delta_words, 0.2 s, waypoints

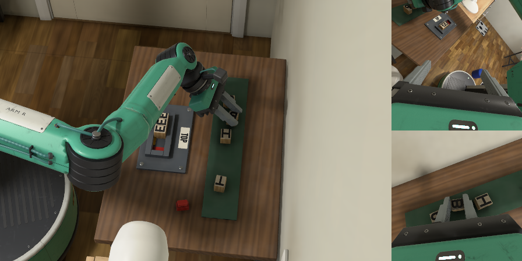R 99 1304 887, 66 72 -21, -31 0 -95, 27. L -195 1099 1162, 1 63 -77, -87 -38 -32, 110. Base. Camera 1340, 0 84 54, 100 -1 0

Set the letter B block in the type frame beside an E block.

R up 14 close 27 L right 0 B500500500
